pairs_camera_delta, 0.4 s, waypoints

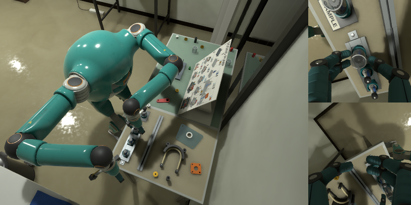R -170 297 809, 1 51 86, -66 -65 39, 24, tips 0 -21 130, 12 20 131, -12 20 131. L -95 134 969, 0 49 87, 71 61 -34, 35, tips 0 27 145, 12 -26 146, -12 -26 147. Base. Camera 965, 0 -51 -86

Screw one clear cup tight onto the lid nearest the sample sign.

R: position x=+0 y=+0 z=+0 rotation rx=+0.1 ry=-0.1 rz=-0.1 thumb thumb_x=+0 thumb_y=+1 thumb_z=+0 index index_x=+0 index_y=-1 index_z=+0 middle middle_x=+0 middle_y=+0 middle_z=+0 | L: position x=+0 y=+0 z=+0 rotation rx=+0.0 ry=-0.2 rz=-0.2 grip=-10 thumb thumb_x=+0 thumb_y=-5 thumb_z=+0 index index_x=+0 index_y=+5 index_z=+0 middle middle_x=+0 middle_y=+5 middle_z=+0 | base forward=+0 left=+0 turn_left=+0.0
